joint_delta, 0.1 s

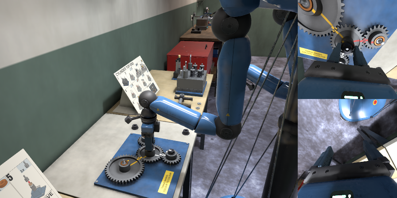R joints 0 -29 138 0 -109 0, 251 -215 108, 0 0 -100, 0 100 0, 94. L joints 28 -10 119 0 -109 -169, 331 348 79, 0 0 -100, 63 -78 0, 40. Torso joints 756. Base. Camera -303 866 697, 70 -57 -43, -65 -76 -4

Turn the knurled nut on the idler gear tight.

R499500500500500501500 L500500501500499625500 B500500500
